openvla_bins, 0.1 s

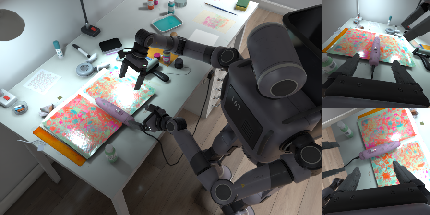R -140 -119 1240, -34 79 50, -70 -57 43, 94. L -93 35 1189, -72 -16 67, 60 -63 49, 94. Camera 1950, -1 -61 -79

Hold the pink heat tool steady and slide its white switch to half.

done
